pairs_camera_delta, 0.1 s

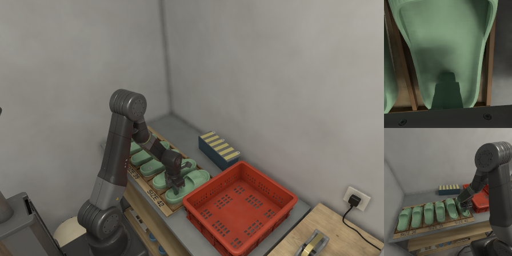R -82 329 1279, 4 83 56, 63 41 -65, 0. Base. Camera 1034, -3 -83 -56

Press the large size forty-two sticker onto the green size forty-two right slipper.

position x=-2 y=-16 z=-12 rotation rx=+0.5 ry=+0.2 rz=-0.3 grip=+25 | base forward=+0 left=+0 turn_left=+0.0
